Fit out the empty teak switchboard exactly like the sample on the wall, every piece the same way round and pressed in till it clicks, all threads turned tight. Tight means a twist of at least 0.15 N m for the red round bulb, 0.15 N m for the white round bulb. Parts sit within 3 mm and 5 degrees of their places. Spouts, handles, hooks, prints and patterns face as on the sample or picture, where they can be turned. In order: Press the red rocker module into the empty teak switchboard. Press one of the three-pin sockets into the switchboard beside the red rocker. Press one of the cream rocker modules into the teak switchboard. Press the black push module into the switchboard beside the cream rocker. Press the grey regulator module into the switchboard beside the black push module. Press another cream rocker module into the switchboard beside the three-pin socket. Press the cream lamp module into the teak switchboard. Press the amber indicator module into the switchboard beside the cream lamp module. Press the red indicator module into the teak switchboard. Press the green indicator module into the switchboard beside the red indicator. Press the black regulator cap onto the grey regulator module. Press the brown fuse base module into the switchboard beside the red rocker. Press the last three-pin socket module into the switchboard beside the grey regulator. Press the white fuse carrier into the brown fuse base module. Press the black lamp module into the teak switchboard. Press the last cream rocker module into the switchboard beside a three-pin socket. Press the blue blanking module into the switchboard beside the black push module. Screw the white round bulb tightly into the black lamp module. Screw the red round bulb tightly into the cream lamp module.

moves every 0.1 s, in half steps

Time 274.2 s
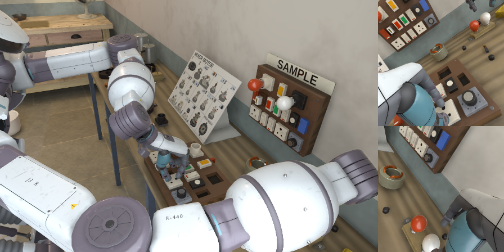C533 R594643374500600500554500584032t521521653i521594655m509554593e478600314 L494652412500600500412500453004t521459653i524424655m508446593e441587510

L498524499
L498532499t500501501e502512501
L499538502i499500500e503518499
L500538500t500502501e503532503
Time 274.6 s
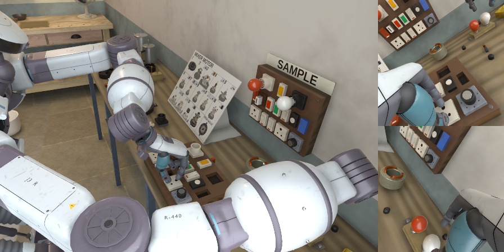C533 R594643374500600500554500584032t521521653i521594655m509554593e478600314 L493654412501600500412501453003t521458653i524424655m508446593e441588510

L500544500e504544500
L500546500e504550500
L500544500t500506501i499497500e504546502
L502532501t500507501e503528499
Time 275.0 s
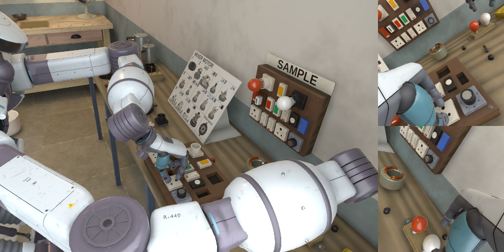C533 R594643374500600500554500584032t521521653i521594655m509554593e478600314 L493654412502600499412501453003t521458652i524423654m508446593e441593511

L502520501t501509501i499496500e502508496
L500504500t500513502i498491501
L498494499t501518501i498486501
L498492499t500518501i497485501
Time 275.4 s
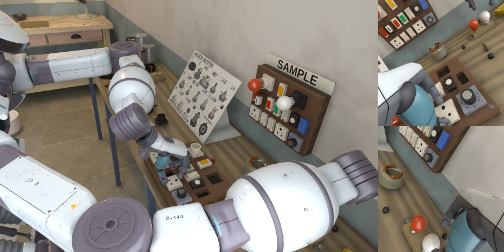C533 R595643374500600500554500584032t521521653i521594655m509554593e478600314 L493654412500600500412500453018t521469654i523417655m508446593e441593511

Lt500504500i499494500
Lt500496500i500501500
hold
L501496503t500497500i500502500
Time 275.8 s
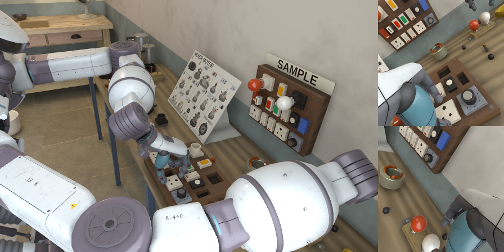C533 R594643374500600500554500584032t521521653i521594655m509554593e477600314 L493653412500600500412500453022t522472654i522412655m508446593e441593510

L499488508
L490480522
L477484547e482488547
L464492576500498500500e469490574
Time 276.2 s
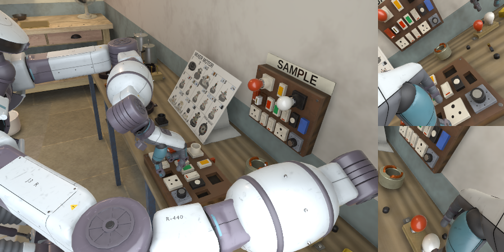C533 R595643373500600500554500584032t521521653i521594655m509554593e478600314 L491650416500600500412500453022t522472654i522412655m508446593e439591515

L454498604e455498602
L447498619499496502500e442500616
L444500626e430500618
L442498625e420500620
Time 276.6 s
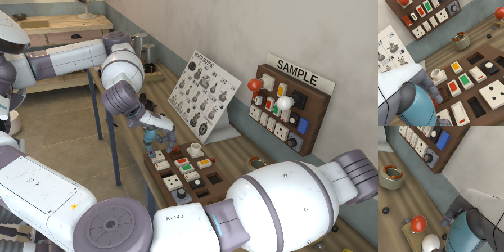C533 R595643374500600500554500584032t521521653i521594655m509554593e478600314 L480649442500600500413500451022t522472654i522412655m508446593e428591537

L441500627502498501500e412500614
L441502627502496501500e405502611
L444498626e393496608
L441504627499498502500e385508602
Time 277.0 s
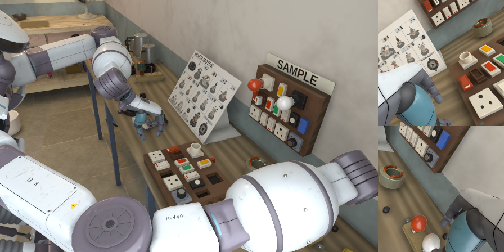C533 R595643374500600500554500584032t521521653i521594655m509554593e478600314 L468650468501600500414501450022t522472654i522412655m508446593e408591560

Re502498501 L444498626499496502500e376504596
L441502627e367510588
L444496626502498501500e358500579
L439502626502498501500e347508574
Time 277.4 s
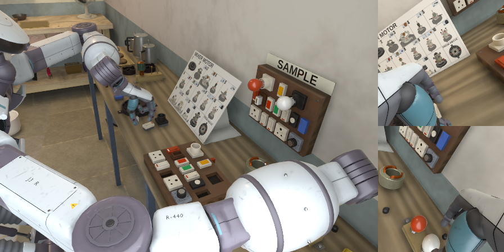C533 R594643374500600500554500584032t521521653i521594655m509554593e478599314 L456650494501600500414500448022t522472654i522412655m508446593e381593579

L442498625e341510563
L446506616499496502500e349518549
L455520601e370516532
L467532575
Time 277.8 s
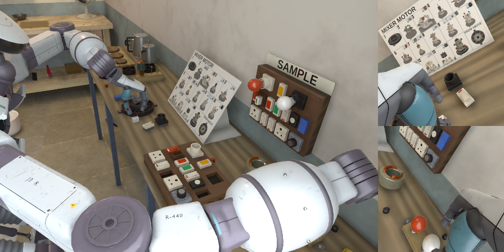C533 R594643374500600500554500584032t521521653i521594655m509554593e477600314 L445652516500600499415500447022t522472654i522412655m508446593e350596590

L480532546
L490528522
L499514506
hold
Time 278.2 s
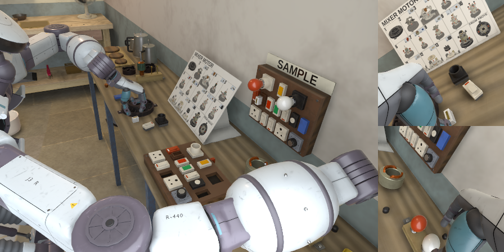C533 R595643374500600500554500584032t521521653i521594655m509554593e477599314 L444656520500600499415500447022t522472654i522412655m508446593e342599591

hold
hold
L498506499
L498512499
L498520499
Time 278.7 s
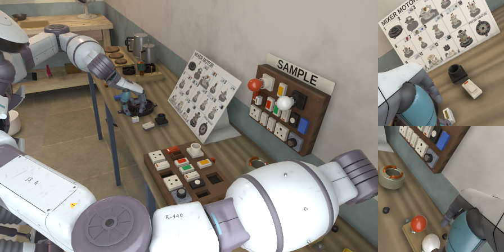C533 R594643374500600500554500584032t521521653i521594655m509554593e477599314 L443657520500600499416500447022t522472654i522412655m508446593e342599591

L497526501
L497530501
L500528500t499497500i500503500
L500522500t500494500i501506500
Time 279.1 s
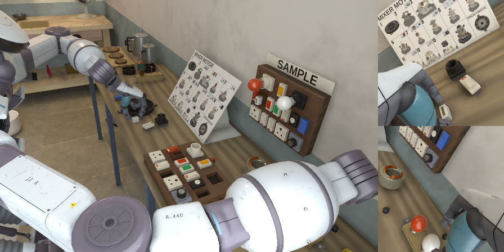C533 R594643374500600500554500584032t521521653i521594655m509554593e477599314 L443663520500600499416500446022t522471654i522412655m508446593e342602591

L500516500i501507500
Lt500494500i501507500
Lt500495500i501506500
Lt500496499i501505499
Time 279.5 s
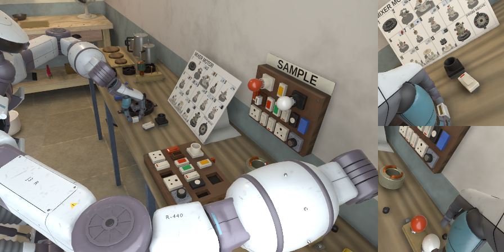C533 R594643374500600500554500584032t521521653i521594655m509554593e477599314 L443665520500600499415500447013t522466654i523418656m508446593e342603591

L500500500502498501500t501487496i502513496m500500497
Lt502479493i503521493m500501496
L501500498500500500500t502476492i503523492
Lt502476492i503523492m500500496
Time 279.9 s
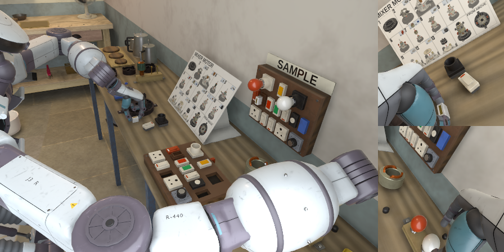C533 R595643374500600500554500584032t521521653i521594655m509554593e477599314 L443665520500600500416500446010t521464653i523420655m508447590e342603591

Lm501500496
Lm501500496
L500492500t503477493m500500496
L503478499e502484501
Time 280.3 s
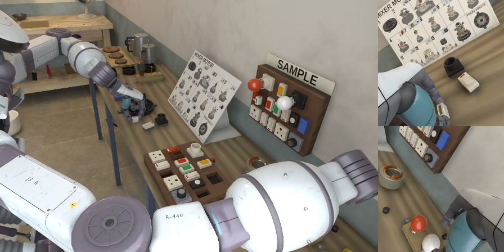C533 R594643374500600500554500584032t521521653i521594655m509554593e477599314 L443664520500600500416500446010t521464653i523420655m509446585e342603591

L505448494m500500496e509470500
L513424482e526458496
L529420458500502500500m500500497
L548436432
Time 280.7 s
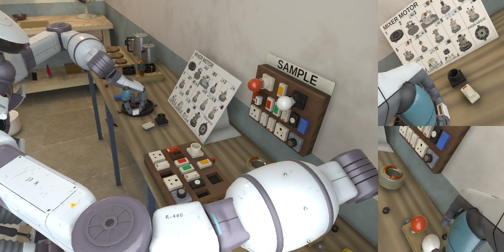C533 R594643374500600500554500584032t521521653i521594655m509554593e478599314 L446651516500600500416500446010t521464653i523420655m509446581e348596590

L565466408500504500500m500499498e634472463
L577486392e654478450
L582498385502504501500e658486439
L580500384500504500500m500499499e650492429
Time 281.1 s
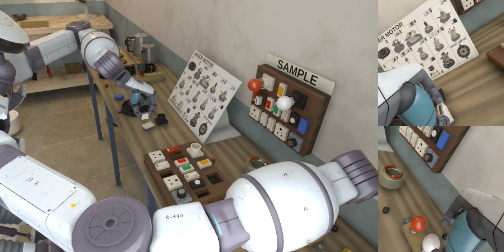C533 R595643374500600500554500584032t521521653i521594655m509554593e477599314 L458647499500600500415500448011t521464653i523420655m509445579e377591581

L580500384500504500500e641492420
L580500384501504498500e629492417
L580500384501506498500e618494412
L579500386e609498406
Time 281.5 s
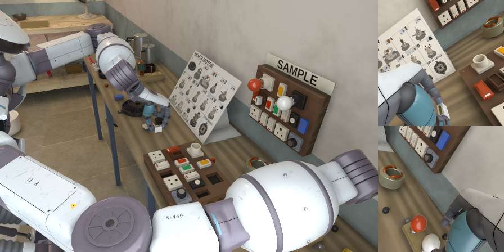C533 R595643374500600500554500584032t521521653i521594655m509554593e477599314 L477647472499600501413500451011t521464653i523420655m509445579e404590563

L576500387498504499500e600504402
L574502393498504499500e585500407
L564498410499504497500
L545502433
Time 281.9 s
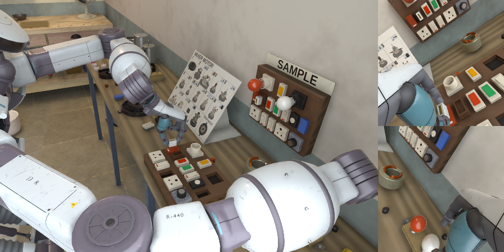C533 R595643374500600500554500584032t521521653i521594655m509554593e477599314 L492647451499600500412499453011t521464653i523420655m509445579e423589544

L525506463499502497500
L515506487
L504504500
hold
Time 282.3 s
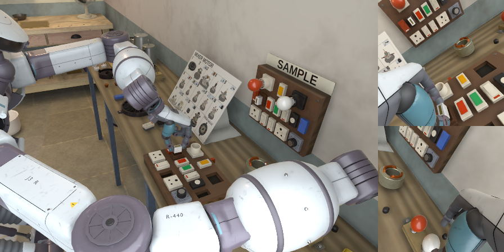C533 R595643374500600500554500584032t521521653i521594655m509554593e477599314 L495648445500600500411500454011t521464653i523420655m509445579e426591539

hold
hold
L500504500500496500500
L500506500500494500500
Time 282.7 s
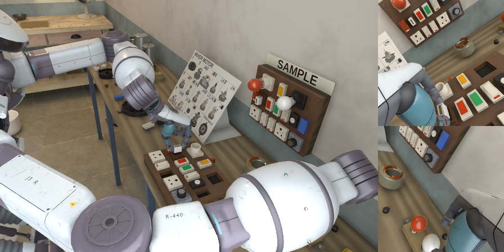C533 R594643374500600500554500584032t521521653i521594655m509554593e477599314 L495648445500600500411500454011t521464653i523420655m509445579e426591539

L500508500500494500500
L500510500500496500500t504477493
L500512500
L500512500
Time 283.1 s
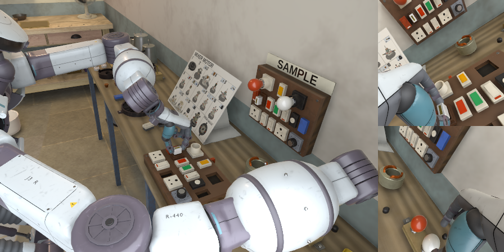C533 R594643374500600500554500584032t521521653i521594655m509554593e477599314 L495650445500600500413500451011t522464653i523420655m509445579e427592539

L500510500
L500512500
L500514500
L500518500
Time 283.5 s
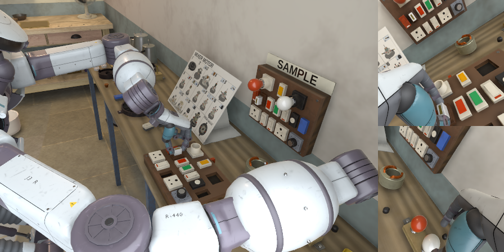C533 R594643374500600500554500584032t521521653i521594655m509554593e477599314 L495651446500600500413500451011t522464653i523420655m509445579e427593539

L500522500
L500526500
L500524500
L500526500t502476493
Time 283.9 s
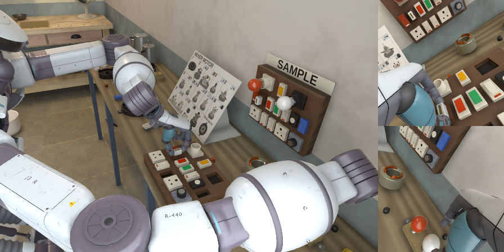C533 R594643374500600500554500584032t521521653i521594655m509554593e477599314 L495652446501600500413501451011t522464653i523420654m509445579e427594539

L500528500
L500526500
L500518500e501500498
L500508500t502482495i503518495
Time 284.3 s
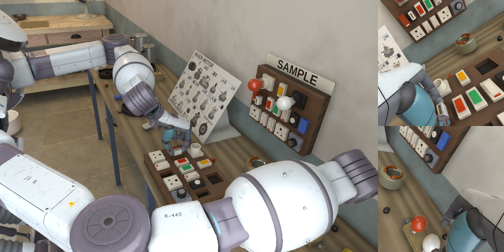C533 R594643374500600500554500584032t521521653i521594655m509554593e477599314 L495652446501600500413501450011t521464653i523420654m509445579e427594539

L500500500t501494499i501506499
L500494500t500501500i500499500
L500494500
hold
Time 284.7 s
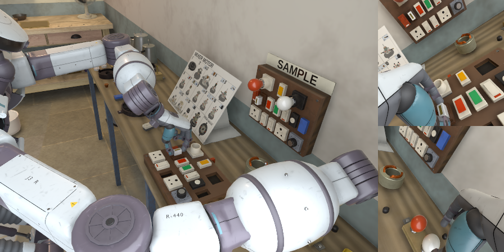C533 R595643374500600500554500584032t521521653i521594655m509554593e477599314 L495652446500600500413500451014t521466653i523418655m509445579e427593539

Lt500500499i500500499
Lt500502500i500498500
Lt500504500i499497500
L500498500t500503500i499497500
L500490500m500501504
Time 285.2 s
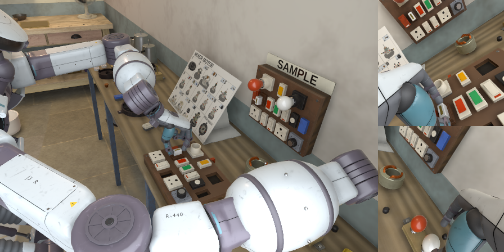C533 R594643374500600500554500584032t521521653i521594655m509554593e477599314 L495651446500600500413500451019t521469653i523415655m509445579e427593539

L499478502t500501500i500499500m500502508
L498464510t500505500i499496500m500501511
L492458523t500506500i499494500e485474519
L484468550m500499506e469480541
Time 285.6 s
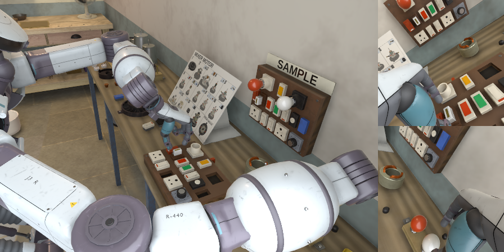C533 R595643374500600500554500584032t521521653i521594655m509554593e477599314 L495646447500600500413500451022t521471653i522412655m509446588e426590540

L477486577e449492565
L471496605m499500502e430502583
L464500620e416504592
L461502627m500500501e403506595
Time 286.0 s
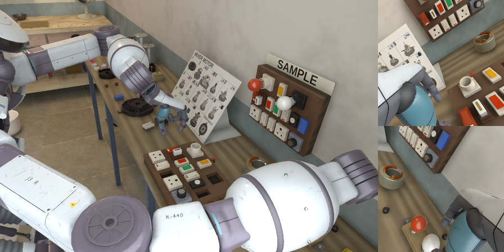C533 R594643374500600500554500584032t521521653i521594655m509554593e477599314 L489643467500600500413500451028t521475653i522408655m508446592e412589556

L464500626e396504592
L464500626e393506584
L464500626e389510578
L462500625e386510570
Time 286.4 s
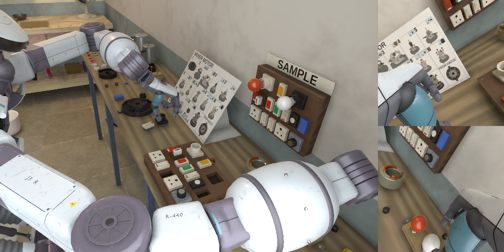C533 R594643374500600500554500584032t521521653i521594655m509554593e477599314 L481643492500600500413500451028t521475653i522408655m509446593e390590574

L463506622e388510560
L469522604e403514546
L477540582
L486540551
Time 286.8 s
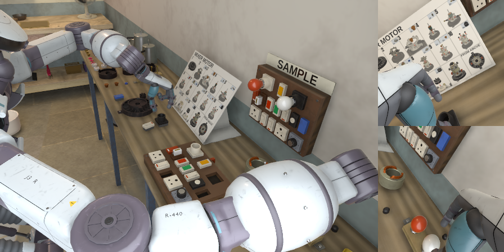C533 R594643374500600500554500584032t521521653i521594655m509554593e477599314 L475646512500600500413500451028t521475653i522408655m509446593e370594584

L493532525
L499516508
hold
L498500499500502500500
